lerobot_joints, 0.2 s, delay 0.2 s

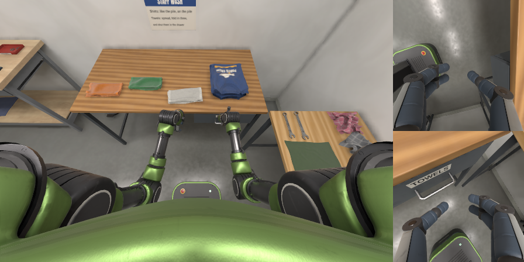R joints -4 3 95 10 -65 108, 582 -232 847, 29 -44 -85, -47 -84 28, 37, tips 0 -28 146, 12 27 147, -12 27 147. L joints -13 0 110 6 -67 170, 519 108 902, 5 0 -100, 92 -39 5, 34, tips 0 26 146, 12 -25 147, -12 -25 146. Torso joints 678. Base. Head 0 63. Camera 97 0 1663, 45 0 -89, 0 -100 0
{"right_j1.pos": -4.2, "right_j2.pos": 3.1, "right_j3.pos": 94.7, "right_j4.pos": 10.1, "right_j5.pos": -64.9, "right_j6.pos": 108.1, "right_grip.pos": 29, "right_thumb_x.pos": 0.0, "right_thumb_y.pos": -27.7, "right_thumb_z.pos": 145.6, "right_index_x.pos": 11.5, "right_index_y.pos": 26.5, "right_index_z.pos": 146.6, "right_middle_x.pos": -11.5, "right_middle_y.pos": 26.6, "right_middle_z.pos": 146.7, "left_j1.pos": -13.4, "left_j2.pos": -0.4, "left_j3.pos": 109.8, "left_j4.pos": 6.0, "left_j5.pos": -67.0, "left_j6.pos": 170.0, "left_grip.pos": 27, "left_thumb_x.pos": 0.0, "left_thumb_y.pos": 25.8, "left_thumb_z.pos": 145.6, "left_index_x.pos": 11.5, "left_index_y.pos": -25.0, "left_index_z.pos": 146.7, "left_middle_x.pos": -11.5, "left_middle_y.pos": -24.8, "left_middle_z.pos": 146.5, "t1.pos": 677.8, "forward.pos": 0.0, "left.pos": 0.0, "turn_left.pos": 0.0, "pan.pos": -0.1, "tilt.pos": 63.0}

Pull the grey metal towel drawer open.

{"right_j1.pos": -3.1, "right_j2.pos": 3.5, "right_j3.pos": 89.7, "right_j4.pos": 8.4, "right_j5.pos": -63.3, "right_j6.pos": 88.1, "right_grip.pos": 31, "right_thumb_x.pos": 0.0, "right_thumb_y.pos": -28.7, "right_thumb_z.pos": 145.6, "right_index_x.pos": 11.5, "right_index_y.pos": 27.5, "right_index_z.pos": 146.6, "right_middle_x.pos": -11.5, "right_middle_y.pos": 27.2, "right_middle_z.pos": 146.7, "left_j1.pos": -13.4, "left_j2.pos": -0.4, "left_j3.pos": 109.8, "left_j4.pos": 5.9, "left_j5.pos": -67.0, "left_j6.pos": 170.0, "left_grip.pos": 27, "left_thumb_x.pos": 0.0, "left_thumb_y.pos": 25.9, "left_thumb_z.pos": 145.5, "left_index_x.pos": 11.5, "left_index_y.pos": -25.1, "left_index_z.pos": 146.7, "left_middle_x.pos": -11.5, "left_middle_y.pos": -25.0, "left_middle_z.pos": 146.4, "t1.pos": 677.9, "forward.pos": 0.0, "left.pos": 0.0, "turn_left.pos": 0.0, "pan.pos": -0.1, "tilt.pos": 63.0}
